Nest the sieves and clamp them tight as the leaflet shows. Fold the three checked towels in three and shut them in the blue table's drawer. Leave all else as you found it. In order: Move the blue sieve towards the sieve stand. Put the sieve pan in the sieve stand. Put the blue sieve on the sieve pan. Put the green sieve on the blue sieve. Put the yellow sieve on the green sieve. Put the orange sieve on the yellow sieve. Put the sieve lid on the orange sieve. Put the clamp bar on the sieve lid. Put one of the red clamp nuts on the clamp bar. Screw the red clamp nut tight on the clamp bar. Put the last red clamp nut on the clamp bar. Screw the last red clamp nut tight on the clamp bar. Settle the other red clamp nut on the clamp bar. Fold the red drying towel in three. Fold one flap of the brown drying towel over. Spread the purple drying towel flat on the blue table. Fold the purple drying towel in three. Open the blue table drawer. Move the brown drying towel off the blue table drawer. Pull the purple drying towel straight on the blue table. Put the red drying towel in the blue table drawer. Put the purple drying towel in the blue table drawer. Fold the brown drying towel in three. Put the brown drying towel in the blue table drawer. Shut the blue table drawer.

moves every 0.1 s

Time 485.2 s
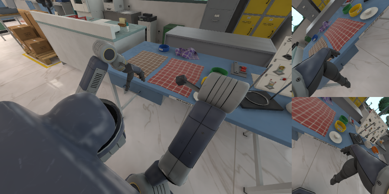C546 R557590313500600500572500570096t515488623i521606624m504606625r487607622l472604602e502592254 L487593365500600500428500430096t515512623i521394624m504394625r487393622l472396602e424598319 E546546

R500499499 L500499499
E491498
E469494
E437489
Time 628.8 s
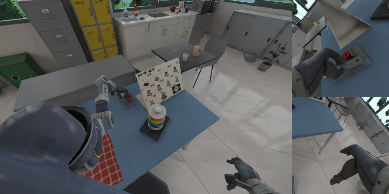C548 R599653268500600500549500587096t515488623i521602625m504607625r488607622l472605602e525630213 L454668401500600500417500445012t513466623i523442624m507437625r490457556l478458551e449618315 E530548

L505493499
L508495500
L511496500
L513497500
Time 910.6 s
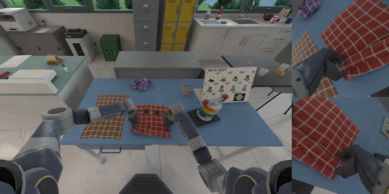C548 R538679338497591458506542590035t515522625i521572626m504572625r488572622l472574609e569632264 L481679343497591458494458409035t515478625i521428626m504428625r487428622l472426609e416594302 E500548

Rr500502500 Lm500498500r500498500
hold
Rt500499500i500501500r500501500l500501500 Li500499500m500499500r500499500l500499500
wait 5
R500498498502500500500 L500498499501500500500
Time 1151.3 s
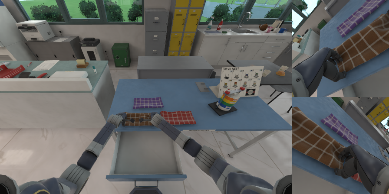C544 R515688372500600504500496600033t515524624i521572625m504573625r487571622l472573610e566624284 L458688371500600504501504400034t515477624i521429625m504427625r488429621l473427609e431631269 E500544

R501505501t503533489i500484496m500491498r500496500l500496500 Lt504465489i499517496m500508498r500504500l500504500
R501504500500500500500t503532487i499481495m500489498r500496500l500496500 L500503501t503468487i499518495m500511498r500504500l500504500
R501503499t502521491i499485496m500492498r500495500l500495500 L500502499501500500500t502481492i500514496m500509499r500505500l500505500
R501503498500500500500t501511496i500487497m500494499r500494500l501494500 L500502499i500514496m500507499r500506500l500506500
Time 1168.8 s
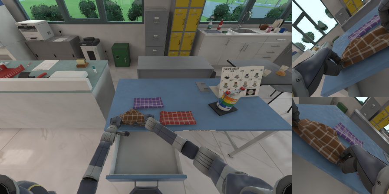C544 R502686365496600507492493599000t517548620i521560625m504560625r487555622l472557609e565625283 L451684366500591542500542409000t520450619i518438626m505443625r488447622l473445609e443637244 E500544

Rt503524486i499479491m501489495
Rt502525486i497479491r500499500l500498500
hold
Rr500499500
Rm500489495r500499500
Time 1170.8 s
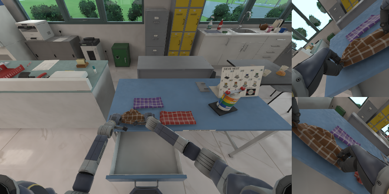C544 R502681367494599512492488599000t519551620i528558626m505553624r487551622l473553609e566625281 L451679367504596528496528404000t520450619i518438626m505443625r488447622l473445609e436636250 E500544

R501482502503500501500 L502480505489503499500
R502480504 L503477506490503499500
R503477505499500500500 L503474506492502500500e480488527
R503472507497500500500 L503471507493501500500
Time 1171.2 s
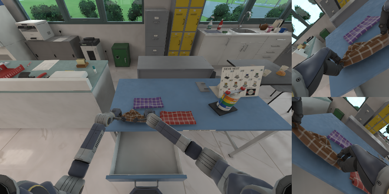C544 R503672369493599513492486599000t519551620i528558626m505553624r487551622l473553609e568624282 L452670369506599513492514401000t520450619i518438626m505443625r488447622l473445609e428632261 E500544

R503469508495500500500 L503470508494500500500
R503469508494500499500 L504469508494500500500
R503468508494499499500e502482522 L504469507494501500500
R504467507495499500500e503481521 L503468506495501501500
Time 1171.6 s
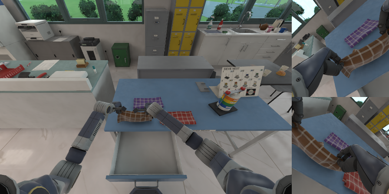C544 R504659372494600505491494599000t519551620i528558626m505553624r487551622l473553609e568618290 L453657372506600504492504400000t520450619i518438626m505443625r488447622l473445609e423626272 E500544

R505466506495500500500 L504467505496500501500
R505465503496500500500 L505466502
R504463501 L504465500499500500500
R504462499499500499500 L504465499
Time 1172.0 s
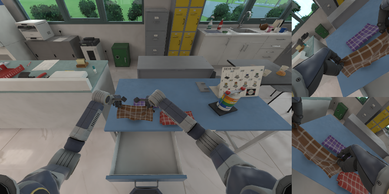C544 R506646374494600500491500600000t519551620i528558626m505553624r487551622l473553609e569612296 L455645374505600500492501400000t520450619i518438626m505443625r488447622l473445609e421620281 E500544

R505462498 L504464498
R505462498e504484512 L505463498e494484517
R505462498 L505463498
R505464498 L504466498
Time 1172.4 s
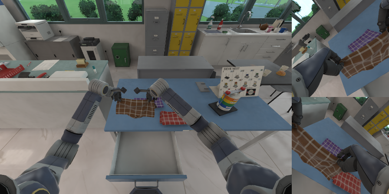C544 R508630374495600499491500600000t519551620i528558626m505553623r487551622l473553609e571605301 L457629374505600500492500400000t520450619i518438626m505443625r488447622l473445609e419614287 E500544

R504467498 L504469498
R503474498 L503475498
R502483498 L502484498
R501491498 L501491498
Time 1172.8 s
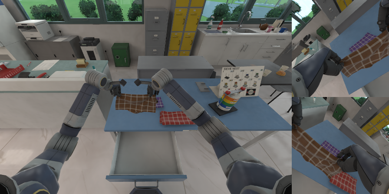C544 R509616373495600499491500600000t519551620i528558626m505553623r487551622l473553609e570601305 L458617373505600500492500400000t520450619i518438626m505443625r488447622l473445609e418609292 E500544

hold
R501499499
hold
hold
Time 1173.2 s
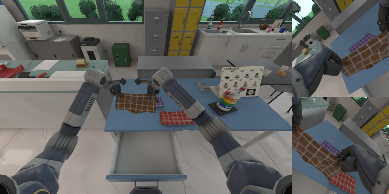C544 R509616373495600499491500600000t519551620i528558626m505553623r487551622l473553609e571601305 L458616373505600500492500400000t520450619i518438626m505443625r488447622l473445609e418609292 E500544

hold
hold
hold
hold
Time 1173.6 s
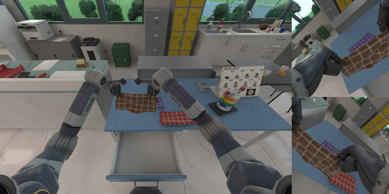C544 R509616373495600499491500600000t519551620i528558626m505553623r487551622l473553609e571601305 L458616373505600500492500400000t520450619i518438626m505443625r488447622l473445609e418609292 E500544

hold
hold
hold
hold
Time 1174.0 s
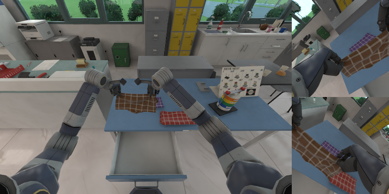C544 R509616373495600499491500600000t519551620i528558626m505553623r487551622l473553609e570601305 L458616373505600500492500400000t520450619i518438626m505443625r488447622l473445609e418609292 E500544

hold
R500499498499500500500 L501499498498500500500
R500500497496500500500 L501500497496500500500
R500500496493499500500 L500500496493500501500
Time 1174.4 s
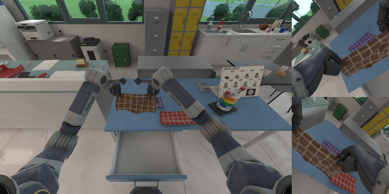C544 R509616373495600496491503600000t519551620i528558626m505553623r487551622l473553609e570600305 L458616373505600497492497400000t520450619i518438626m505443625r488447622l473445609e418608293 E500544

R500500494490499499500 L500501494490501501500
R500502493487500499500 L501502493487501501500
R500503492485499499500 L500502492485501501500
R500502491484499499500 L501502491484501501500
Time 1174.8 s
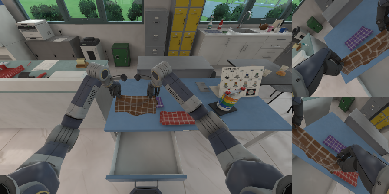C544 R509617370496598481491519598000t519551620i528559626m505553624r487551622l473553609e567596308 L458617370503598481491481402000t520449619i518438626m505443625r488447622l473445609e420603298 E500544

R501502491484499498500e491484509 L501502491484501502500
R500502491485499498500 L501502492484501502500
R501502491485499499500 L500502492485500501500
R500502491484499499500 L501503491485501501500
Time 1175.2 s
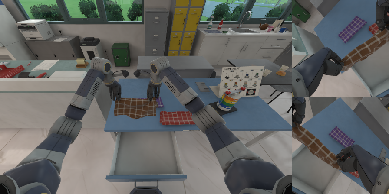C544 R509618365499590455489544589000t519551620i528559626m505553624r487551622l473553609e562590311 L458618365501590456490456411000t520449619i518438626m505443625r488447622l473445609e423597303 E500544

R500503491484500498500 L501503491484501502500
R500503492485500498500 L500502491484501502500m500510495
R500503492485499499500 L501502491485501501500
R500502491487499499500 L501503491487500501500
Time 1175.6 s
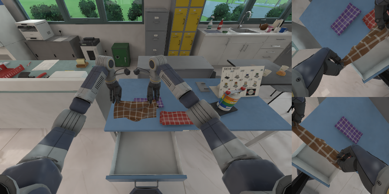C544 R509619362501578438490562578000t519551620i528559626m505553624r487551622l473553609e556585314 L458619361499578438490438422000t520449619i518438626m505443625r488447622l473445609e427592308 E500544

R501502492489499499500 L501502492489500501500
R501501494492499499500t501523486 L501501494492501501500e505489506
R501500496495500500500 L500501496495501501500e502490505
R500500497498500500500
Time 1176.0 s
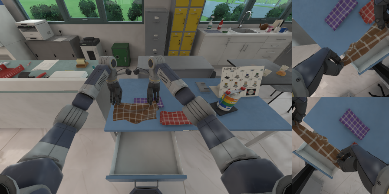C544 R509619359503567426490574567000t519552620i528559626m505553624r487551622l473553609e552582315 L458620358497567426490426433000t520449619i518438626m504443625r488447622l473445609e429588310 E500544

hold
hold
hold
hold
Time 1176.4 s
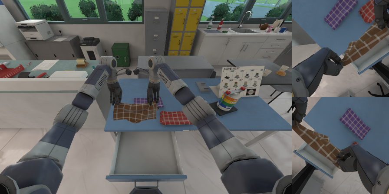C544 R509619359503567426490574566000t519552620i528559626m505553624r487551622l473553609e551582315 L458620358497567426490426433000t520449619i518438626m504443625r488447622l473445609e429588310 E500544

hold
R501500498
hold
hold
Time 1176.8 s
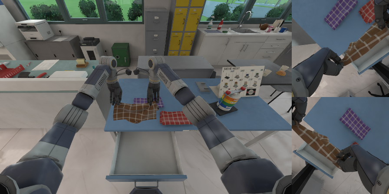C544 R509620359503567426490574566000t519552620i528559626m505553624r487551622l473553609e552582314 L458620358497567426490426433000t520449619i518438626m504443625r488447622l473445609e429588310 E500544

hold
hold
hold
R501499498501500500500 L501498499501499500500
R502498498503500500500 L501497499503499499500
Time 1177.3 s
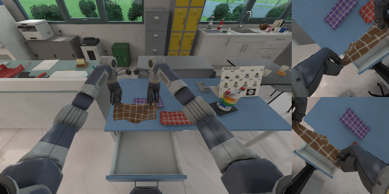C544 R509619358503567426490574567000t519552620i528559626m505553624r487551622l473553609e552582314 L458620358497567426491426433000t520449619i518438626m504443625r488447622l473445609e429588310 E500544

R503496499507501501500 L501496499507500499500
R503495500511501501500 L502495499510500499500
R503494500513501501500 L503494500513499499500
R503493500514501501500 L502493501515499499500
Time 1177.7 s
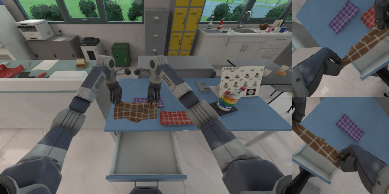C544 R510618359501577437490563577000t519552620i528559626m505553624r487551622l473553609e558587313 L459618359499577437490437423000t520449619i518438626m504443625r488447622l473445609e426592307 E500544

R503493500515501501500 L502493501515499499500
R503494500515500501500e517509494 L502494500515499499500
R503494500515500502500 L503494500515499499500
R503494500515501502500 L503494500515499499500
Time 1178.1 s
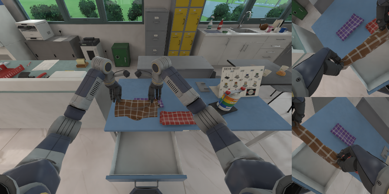C544 R511616361499590456490544589000t519551620i528559626m505553624r487551622l473553609e565592310 L460616361501590456491456410000t520449619i518438626m504443625r488447622l473445609e422598302 E500544

R503494500515501501500 L502494500515499498500
R503494500515501501500 L502494500515500498500
R502494500513501502500 L502494500513500499500
R502495500511500501500 L502495500511500499500
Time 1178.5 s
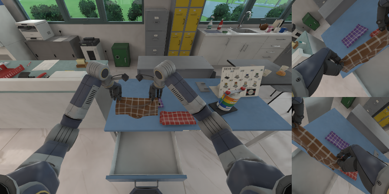C544 R512614362496597477490523597000t519551620i528559626m505553624r487551622l473553609e570597307 L461614363503597477490477403000t520449619i518438626m504443625r488447622l473445609e419603298 E500544

R502497500508500500500 L502497500508499499500e495506493
R501498500505500500500 L501498499505499500500
L500499499503500500500
R501500499501500501500
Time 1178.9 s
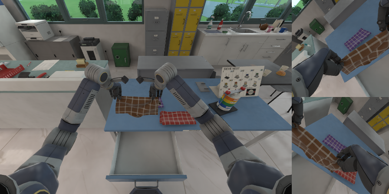C544 R512613363496599485490515598000t519551620i528559626m505553624r487551622l473553609e572599305 L461613363504599486491486401000t520449619i518438626m504443625r488447622l473445609e418605295 E500544

hold
R500499498
hold
R500499499
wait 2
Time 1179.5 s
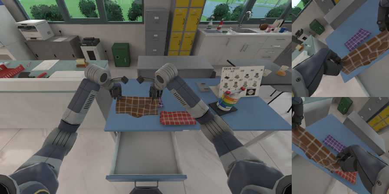C544 R512613363496599485490514598000t519551620i528559626m505553624r487551622l473553609e572599305 L461613363504599486491486401000t520449619i518438626m504443625r488447622l473445609e418605295 E500544

R501456489e498475514 L501456489
R501430484 L501429484
R500500504 L500500504
R500576523e502535482 L500576524e505534478
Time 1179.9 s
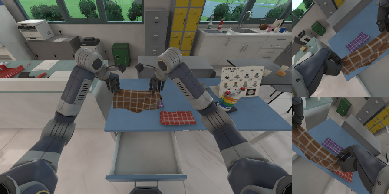C544 R512597361495599487490513599000t519551620i528559626m505553624r487551622l473553609e571593309 L461597361504599487491488401000t520449619i518438626m504443625r488447621l473445609e418600300 E500544

R501520506e501508496 L500520506e500507495
R501434481e497466517 L500434480e496466521
R500482492e499492504 L500482492e499492505
R500566514e502532483 L501566514e505532480
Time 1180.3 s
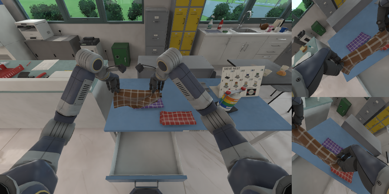C544 R512598361495599487490513599000t519551620i528559626m505553624r487551622l473553609e571593308 L461598361504599487491487401000t520449619i518438626m504443625r488447621l473445609e417599298 E500544

R501519503e500509496 L501518503e502509495
R502435481e496467517 L500435482e497466521
R501483494e499492504 L500483494e499492505
R500575513e503537480 L500575513e505538475
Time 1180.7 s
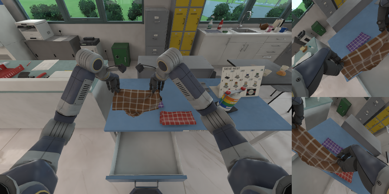C544 R512602362495599486490513599000t519551620i528559626m505553624r487551622l473553609e571593309 L461602362504599487491487401000t520449619i518438626m504443625r488447622l473445609e417599300 E500544

R500566486e508542474 L500566486e500544466
R501504442e510522482 L500504442e493525472
R501477459 L500477459
R501487521 L500487521
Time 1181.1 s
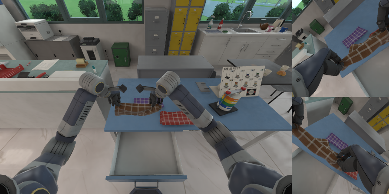C544 R512615350495599486490514599000t519551620i528559626m505553624r487551622l473553609e575604300 L461615350504599486491487401000t520449619i518438626m504443625r488447622l473445609e416611288 E500544

R500498564 L501498564
R501504526 L501503526
R501503458e509516487 L500503458e492517480
R501498436e512520484 L500499436
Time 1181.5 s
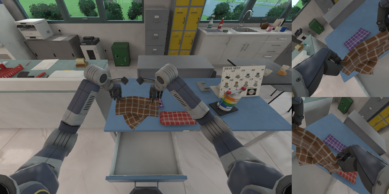C545 R512614356496599484490515598000t519551620i528559626m505553624r487551622l473553609e573601300 L461614356504599485491485402000t520449619i518438626m504443625r488447622l473445609e417608289 E500544

R500495490e500498501 L500495490
R500499554e489477517 L500498554
R501504561 L500503562
R501505519 L501505519
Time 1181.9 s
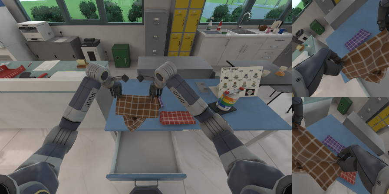C544 R512612367496599486490514599000t519551620i528559626m505553624r487551622l473553609e571597309 L461613367504599486491487401000t520449619i518438626m504443625r488447622l473445609e418603300 E500544

R501501485 L501501485
R501496479 L500496479
hold
hold
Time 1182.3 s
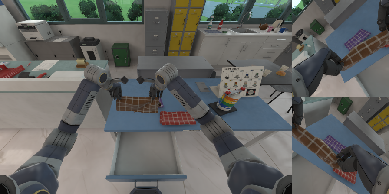C544 R513613363495599486490514599000t519551620i528559626m505553624r487551622l473553609e572600306 L461613363504599486491487401000t520449619i518438626m504443625r488447622l473445609e418606296 E500544

hold
hold
hold
hold
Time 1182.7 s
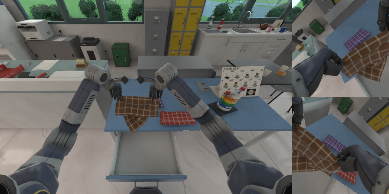C544 R513614363496599485490514598000t519551620i528559626m505553624r487551622l473553609e572599304 L461614363504599486491486401000t520449619i518438626m504443625r488447622l473445609e418606294 E500544

hold
R500498497 L500498496
R500498498 L501498497
hold
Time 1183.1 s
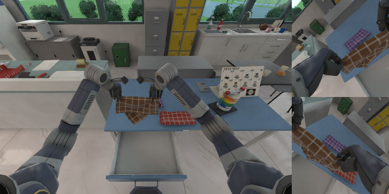C544 R512613363496599485490514599000t519551620i528559626m505553624r487551622l473553609e572599305 L461613363504599486491486401000t520449619i518438626m504443625r488447622l473445609e418606295 E500544

hold
hold
hold
hold
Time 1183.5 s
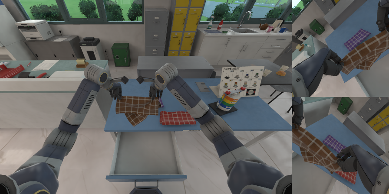C544 R512613363496599485490514598000t519551620i528559626m505553624r487551622l473553609e572599305 L461613363504599486491486401000t520449619i518438626m504443625r488447622l473445609e418606295 E500544

hold
L500500499
hold
hold
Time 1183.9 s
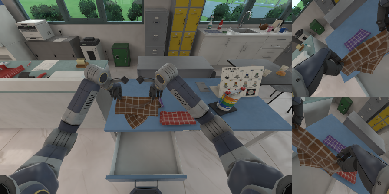C544 R512613363496599485490514598000t519551620i528559626m505553624r487551622l473553609e572599305 L461613363504599486491486401000t520449619i518438626m504443625r488447622l473445609e418606295 E500544

hold
hold
hold
hold
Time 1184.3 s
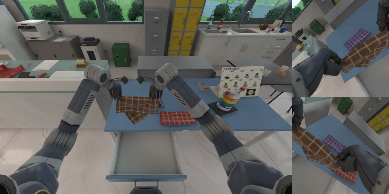C544 R512613363496599485490514598000t519551620i528559626m505553624r487551622l473553609e572599305 L461613363504599486491486401000t520449619i518438626m504443625r488447622l473445609e418606295 E500544

hold
hold
hold
hold
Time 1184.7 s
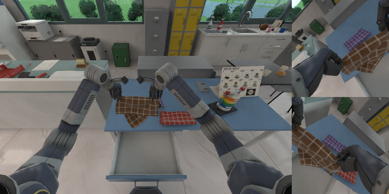C544 R512613363496599485490514598000t519551620i528559626m505553624r487551622l473553609e572599305 L461613363504599486491486401000t520449619i518438626m504443625r488447622l473445609e418606295 E500544

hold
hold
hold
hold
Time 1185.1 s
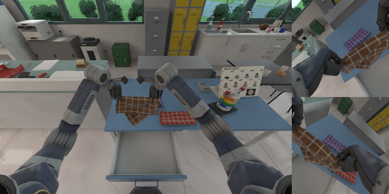C544 R512613363496599485490514598000t519551620i528559626m505553624r487551622l473553609e572599305 L461613363504599486491486401000t520449619i518438626m504443625r488447622l473445609e418606295 E500544

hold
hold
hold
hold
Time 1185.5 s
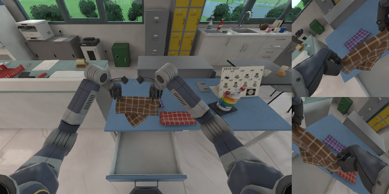C544 R512613363496599485490514598000t519551620i528559626m505553624r487551622l473553609e572599305 L461613363504599486491486401000t520449619i518438626m504443625r488447622l473445609e418606295 E500544

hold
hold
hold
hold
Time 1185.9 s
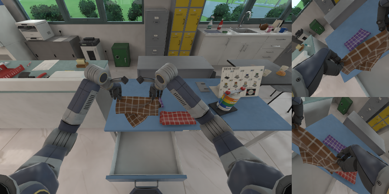C544 R512613363496599485490514598000t519551620i528559626m505553624r487551622l473553609e572599305 L461613363504599486491486401000t520449619i518438626m504443625r488447622l473445609e418606295 E500544

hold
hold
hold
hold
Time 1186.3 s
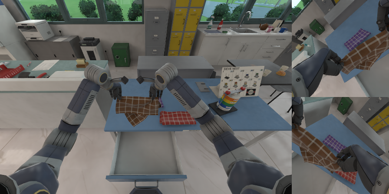C544 R512613363496599485490514598000t519551620i528559626m505553624r487551622l473553609e572599305 L461613363504599486491486401000t520449619i518438626m504443625r488447622l473445609e418606295 E500544

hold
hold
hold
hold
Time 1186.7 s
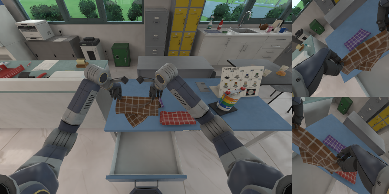C544 R512613363496599485490514598000t519551620i528559626m505553624r487551622l473553609e572599305 L461613363504599486491486401000t520449619i518438626m504443625r488447622l473445609e418606295 E500544

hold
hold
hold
R500500498
